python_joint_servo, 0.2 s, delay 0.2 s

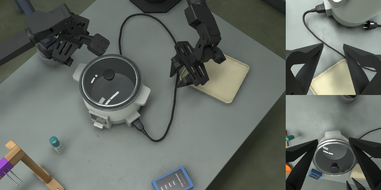R joints 73 30 46 3 107 52, 188 -6 226, -6 -4 -100, -38 92 -2, 66. L joints 25 20 84 29 75 86, 434 189 132, -16 -44 -88, -93 37 -1, 42. Camera 782 -265 1232, -32 28 -91, 70 72 -2
right.servo_j([1.281, 0.526, 0.806, 0.051, 1.872, 0.901])
right.gripper.move(0.066)
left.servo_j([0.440, 0.353, 1.474, 0.503, 1.307, 1.500])
left.gripper.move(0.042)

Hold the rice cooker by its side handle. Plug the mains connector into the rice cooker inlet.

right.servo_j([1.281, 0.529, 0.794, 0.052, 1.880, 0.902])
